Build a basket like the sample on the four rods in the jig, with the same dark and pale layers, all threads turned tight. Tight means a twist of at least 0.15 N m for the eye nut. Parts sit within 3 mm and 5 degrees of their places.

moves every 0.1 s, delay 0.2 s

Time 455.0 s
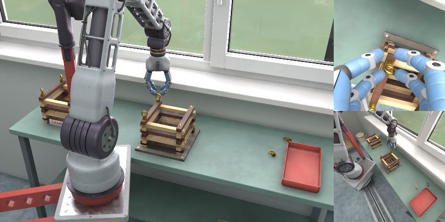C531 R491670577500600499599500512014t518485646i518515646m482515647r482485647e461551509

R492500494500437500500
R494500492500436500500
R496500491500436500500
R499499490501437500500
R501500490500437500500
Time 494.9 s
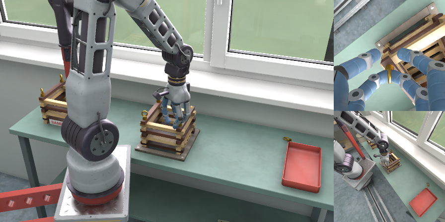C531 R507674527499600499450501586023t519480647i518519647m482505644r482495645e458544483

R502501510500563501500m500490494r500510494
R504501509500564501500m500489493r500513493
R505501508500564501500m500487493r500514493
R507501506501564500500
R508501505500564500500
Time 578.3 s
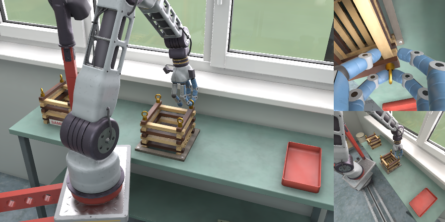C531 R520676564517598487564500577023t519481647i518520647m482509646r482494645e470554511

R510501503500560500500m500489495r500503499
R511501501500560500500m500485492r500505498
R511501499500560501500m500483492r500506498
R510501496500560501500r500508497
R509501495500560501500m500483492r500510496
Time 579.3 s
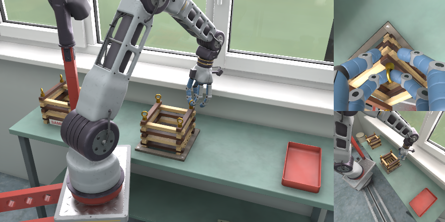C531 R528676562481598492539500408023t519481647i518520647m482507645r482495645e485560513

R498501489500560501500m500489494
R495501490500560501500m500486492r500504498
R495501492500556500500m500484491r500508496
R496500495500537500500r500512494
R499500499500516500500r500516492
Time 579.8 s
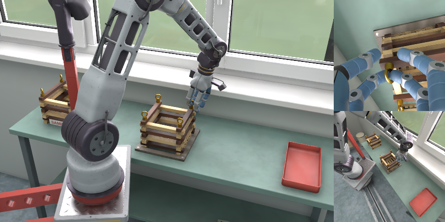C531 R527676557483598512440500420023t519481647i518520647m482507645r482492645e483555504

Rm500484491
Rr500516491
Rr500516491
Rm500491496r500508496
Rm500499500r500500501
R500500500t500499500i500501500m500501500r500499500
Rr500499500
Rt500498500i500502500m500501500r500499500
Rt500498500i500502500m500501500r500499500
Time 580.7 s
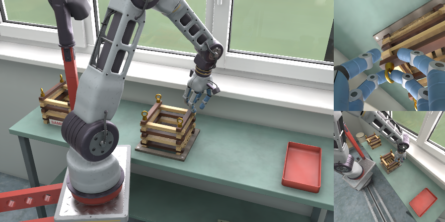C531 R526676557486598516424500435024t519480647i518520647m482509645r482492645e480553501

Rt500495500i500505500m500506501r500494500
Rt500496500m500513501r500487501
Rt500499500i500502500m500517502r500482501
Rr500486501
Ri500498500m500504501r500495501
hold
R500494500m500498500r500502501
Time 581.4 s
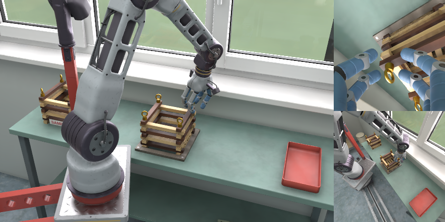C531 R526676557486598516424500436032t519476647i518525647m482524646r482476646e480553501

R500484500500499500500
R499471497498493498500r500501500
R496460492496485496500
R492455482494479493500
R488455470494476492500
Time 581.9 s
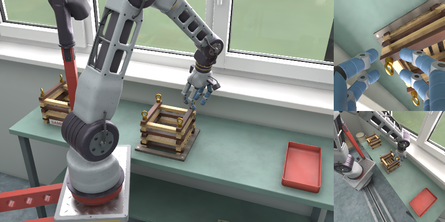C531 R526670556487598515426500433030t519477647i518523647m482524647r482477647e477551499

R485458462494475492500
R484459460495474492500
R486465465496480493500
R489473473498489496500
R494485483
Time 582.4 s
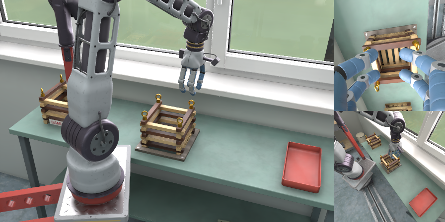C531 R521648541497600502459501409030t519477647i518523647m482523647r482477647e459544484

R497493492
hold
hold
hold
hold
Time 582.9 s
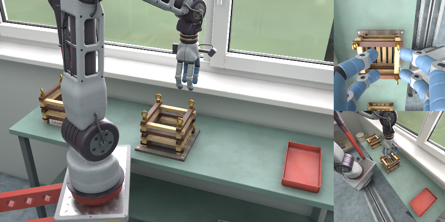C531 R517640533500600500468500405030t519477647i518523647m482523647r482477647e451543476

hold
hold
hold
hold
hold
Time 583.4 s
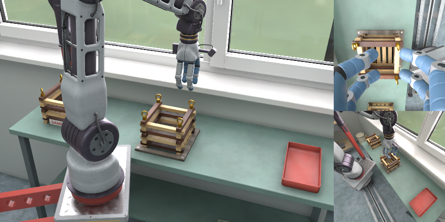C531 R517640533500600500467500405030t519477647i518523647m482523647r482477647e451543476

hold
hold
hold
hold
hold
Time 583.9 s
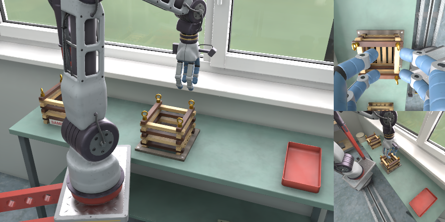C531 R517640533500600500467500405030t519477647i518523647m482523647r482477647e451543476

done
